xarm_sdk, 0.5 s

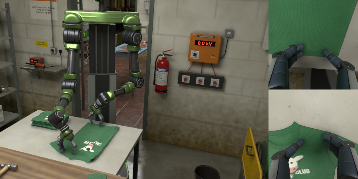R 579 -242 826, -1 0 -100, -44 -90 0, 50, tips 0 -34 145, 12 33 147, -12 33 147. L 206 -60 827, 0 0 -100, -44 -90 0, 50, tips 0 34 145, 12 -33 147, -12 -33 147. Base. Camera 2044 -65 1768, -93 15 -33, 15 99 4
right.set_servo_cartesian([578.7, -242.3, 826.4, -180.0, 0.4, -26.0])
right.set_gripper_position(340)
right.move_thumb(0.0, -34.4, 145.3)
right.move_index(11.5, 33.0, 146.6)
right.move_middle(-11.5, 33.3, 146.6)
left.set_servo_cartesian([205.5, -59.6, 827.1, -179.8, 0.0, -26.1])
left.set_gripper_position(339)
left.move_thumb(0.0, 34.3, 145.3)
left.move_index(11.5, -32.9, 147.0)
left.move_middle(-11.5, -33.4, 146.7)
base.move(0.0, 0.0, 0.0)

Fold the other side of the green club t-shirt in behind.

right.set_servo_cartesian([578.4, -241.9, 822.0, -180.0, 0.4, -26.0])
right.set_gripper_position(342)
right.move_thumb(0.0, -34.7, 145.2)
right.move_index(11.5, 33.2, 146.3)
right.move_middle(-11.5, 33.7, 146.5)
left.set_servo_cartesian([205.4, -59.8, 822.9, -180.3, 0.1, -26.1])
left.set_gripper_position(340)
left.move_thumb(0.0, 34.9, 145.1)
left.move_index(11.5, -32.5, 146.9)
left.move_middle(-11.5, -33.0, 146.7)
base.move(0.0, 0.1, 0.0)
